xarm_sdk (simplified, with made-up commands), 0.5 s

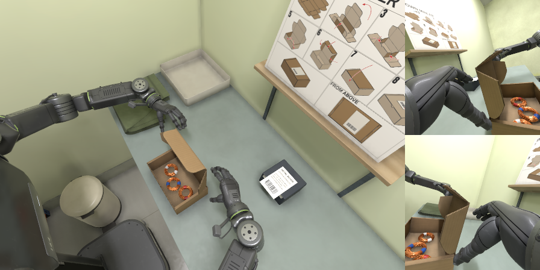R 540 -117 957, -13 70 -70, 55 64 54, 81, tips 13 -11 103, 17 89 104, 3 89 105, -11 90 102, -23 87 86. L 543 155 957, -15 -70 -70, -53 65 -54, 81, tips 13 11 103, 17 -86 105, 3 -90 105, -11 -90 102, -24 -88 86. Base. Camera 376 -316 1650, 30 46 -84, 82 -57 -2
right.set_servo_cartesian([540.0, -116.6, 956.6, 142.6, -27.8, 159.1])
right.set_gripper_position(850)
right.move_thumb(12.7, -10.7, 103.1)
right.move_index(17.4, 89.3, 104.1)
right.move_middle(3.4, 89.5, 105.4)
right.move_ring(-10.7, 90.4, 102.1)
right.move_little(-23.4, 87.2, 86.1)
left.set_servo_cartesian([542.8, 155.2, 956.9, -142.6, -27.8, -160.6])
left.set_gripper_position(850)
left.move_thumb(13.0, 10.9, 103.1)
left.move_index(17.3, -85.8, 105.3)
left.move_middle(3.2, -89.7, 105.1)
left.move_ring(-10.8, -90.4, 102.4)
left.move_little(-23.6, -87.9, 85.6)
base.move(0.0, 0.0, 0.0)

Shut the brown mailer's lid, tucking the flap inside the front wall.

right.set_servo_cartesian([537.5, -77.5, 952.4, 134.2, -46.1, 164.4])
right.move_index(17.4, 89.0, 103.6)
right.move_little(-23.6, 88.2, 85.2)
left.set_servo_cartesian([539.7, 115.9, 952.7, -133.8, -46.2, -166.3])
left.move_thumb(13.0, 11.0, 103.1)
left.move_index(17.5, -89.6, 103.8)
left.move_middle(3.9, -89.6, 105.4)
left.move_little(-23.5, -88.2, 86.1)
base.move(0.1, 0.0, 0.0)
